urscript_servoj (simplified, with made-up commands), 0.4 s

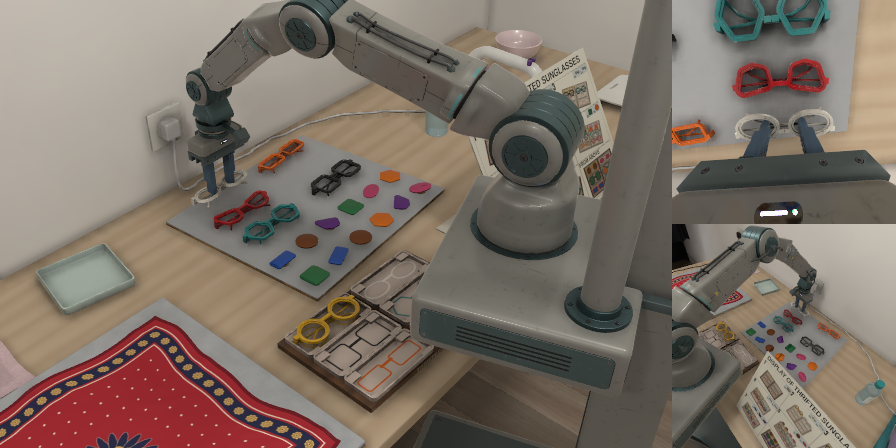R joints 5 67 -12 65 15 49 -4, 701 -122 842, 1 0 -100, 27 96 1, 39. Torso joints 600. Base. Camera -81 1007 1719, 34 -73 -59, -91 -40 -2
servoj([0.0793, 1.1666, -0.2127, 1.1373, 0.2667, 0.8585, -0.0621])
rq_move(164)
set_torso([0.600])
set_base([0.000, 0.000, 0.0000])

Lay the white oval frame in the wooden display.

servoj([0.0564, 0.9140, -0.1969, 1.6647, 0.2857, 0.5897, -0.0950])
rq_move(172)
set_base([0.000, 0.000, -0.0001])
